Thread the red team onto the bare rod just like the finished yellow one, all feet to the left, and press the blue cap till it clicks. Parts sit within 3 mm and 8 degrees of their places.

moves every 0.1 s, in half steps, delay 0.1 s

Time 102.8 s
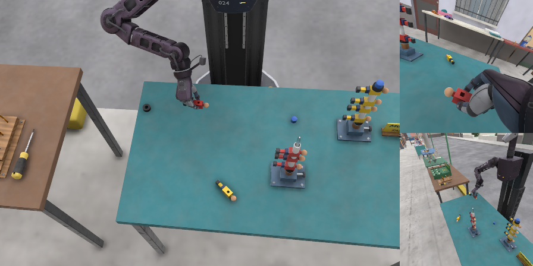C563 R474815438537592490475500403008t514524604i515552606m506538553r491535547l482535543e406772497

R571442421500490497500
R572442422501490499500
R572440422500492500500e559494405
R574440424499492499500e555468397
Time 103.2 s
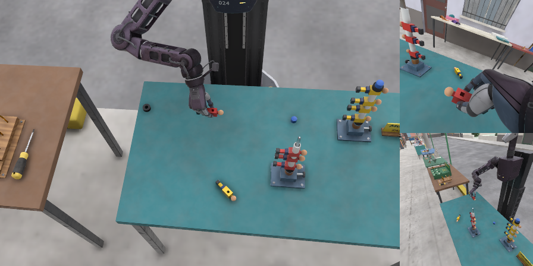C563 R488804423539592493482500402008t514524604i515552606m506538553r491535547l482535543e417774479

R574438426499494499500e548442396
R574438429499494499500e546424400
R574436429499494499500e552412406
R575436431e557410417
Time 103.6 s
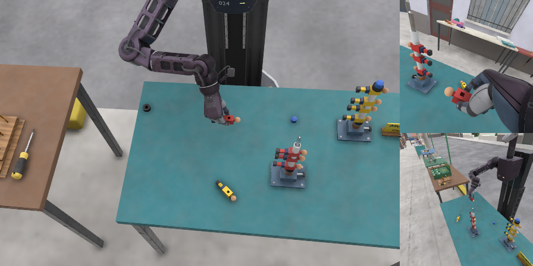C563 R502793408540592495486500401008t514524604i515552606m506538553r491535547l482535543e427761460

R576434432t504518494r500501500e567420428
R576434435499498499500e573424438
R578432437e579434446
R578432437e584440455
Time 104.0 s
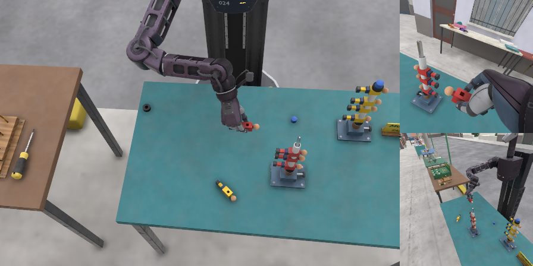C563 R514782397540591495488500401008t515524604i515552606m506538553r491536547l482535543e437750450

R579432441499500501500e595448461
R581434444500500503500e595434470
R581442455500500503500e596436477
R576452468498500504500e593450485
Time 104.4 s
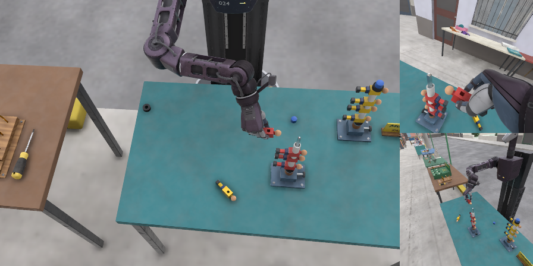C563 R529769385540592496488500401008t516524604i515552606m506538553r491536547l482535543e454738442

R564468481
R548482491
R527492497
hold
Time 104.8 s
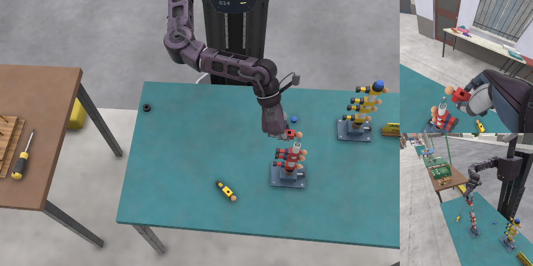C563 R541763380538592496489500401008t516524604i515552606m506538553r491536547l482535543e469731440

hold
R500500503
hold
hold
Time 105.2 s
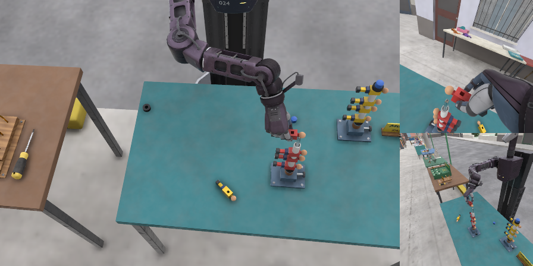C563 R542762380538592495488500401008t516524604i515552606m506538553r491536547l482535543e470731440

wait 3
R501498504501500501500t500518494
hold
R501498504
hold
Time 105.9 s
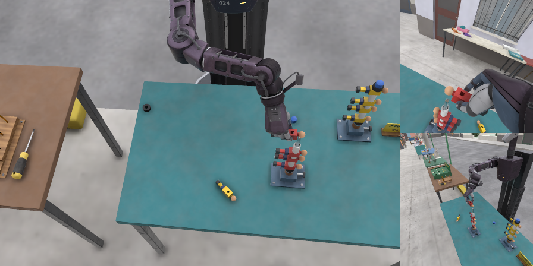C563 R542762380538592496488500401008t515524604i515552606m506538553r491536547l482535543e470731440

hold
hold
R514500503500500506500
R527500505501500510500
R537502507501500513500
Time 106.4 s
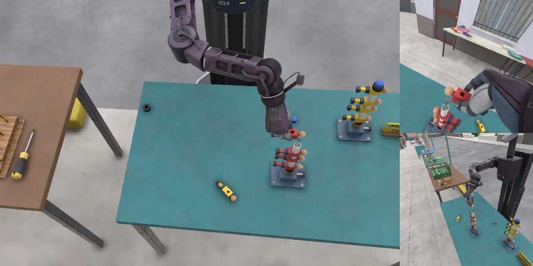C563 R544763380535594496488500401008t515524604i515552606m506538553r491536547l482535543e473730440

R534506507500502511500
R521510505
R511512503500500503500
R503516503
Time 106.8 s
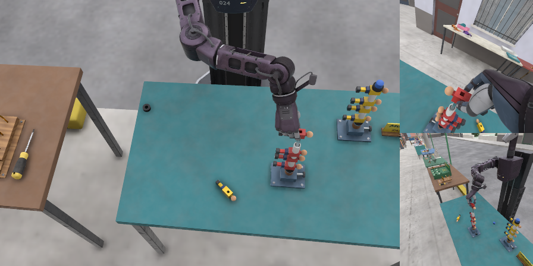C563 R548765381530595496488500401008t515524604i515552606m506538553r491536547l482535543e479730441

R503518503
R501526501
R501534501e499490499
R501546504
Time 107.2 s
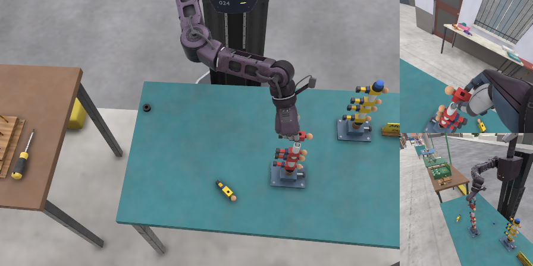C563 R548768381530595496488500401008t515524604i515552606m506538553r491536547l482535543e479732441

R501546504
R501540504
R500530503
hold
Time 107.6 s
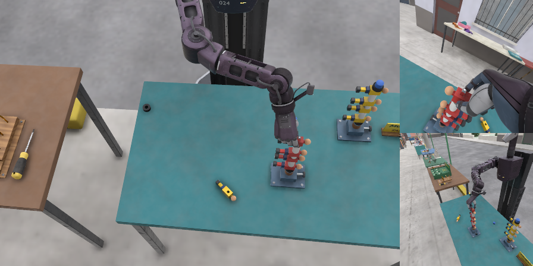C563 R549777381530595496488500401008t515524604i515552606m506538553r491536547l482535543e479733441

R501504504
Rt502517494i501481492
hold
hold
